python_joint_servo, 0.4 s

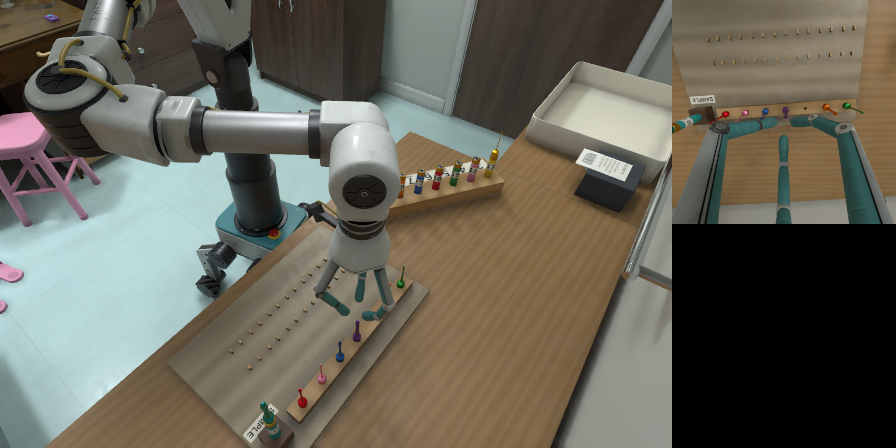R joints 68 61 -71 88 79 -88 -19, 592 -467 141, 0 0 -100, 72 69 0, 24, tips 0 -19 200, 16 9 199, -16 9 200. Torso joints 395. Base. Camera 724 -790 724, -31 60 -74, 89 45 -1
arm.servo_j([1.190, 1.065, -1.238, 1.533, 1.376, -1.542, -0.325])
arm.gripper.move(0.024)
arm.move_thumb(0.000, -0.019, 0.200)
arm.move_index(0.016, 0.009, 0.199)
arm.move_middle(-0.016, 0.009, 0.200)
torso.move(0.395)
base.move(0.000, 0.000, 0.000)

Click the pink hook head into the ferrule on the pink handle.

arm.servo_j([1.138, 1.122, -1.227, 1.394, 1.385, -1.472, -0.583])
